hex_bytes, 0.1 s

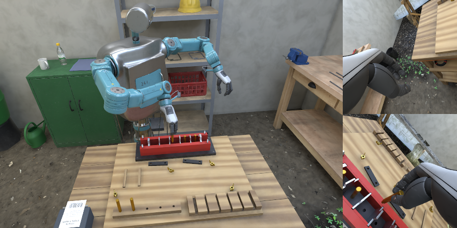R -14 693 870, 0 100 0, 28 0 -96, 4, tips 15 36 124, 22 55 126, 3 55 126. L 302 659 1202, 0 100 0, -74 0 67, 23, tips 15 -28 124, 22 -66 125, 5 -66 125. Base. Camera 1716, -2 56 83, 100 3 0

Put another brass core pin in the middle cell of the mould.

83C7A680E800800800FFF800800800800800800800800800800800800800800800C0E800800800800800800800800800800800800
